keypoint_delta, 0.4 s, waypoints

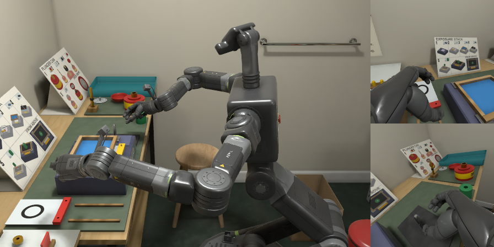R -259 707 1510, -75 62 -22, -28 -1 96, 38, tips 15 21 125, 24 73 125, 7 73 125, -10 40 66, -21 39 60. L -353 643 997, -15 72 68, 98 20 1, 70, tips 15 -4 124, 24 -89 125, 6 -89 125, -10 -41 66, -21 -39 60. Base. Camera 831, 0 44 90, 100 0 0

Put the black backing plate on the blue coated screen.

R445550484498497498497498507t500500500r500500500l500499501 L500500500496499500505501500t500499500i500500500m500500500r500500499l500500500 B500500500
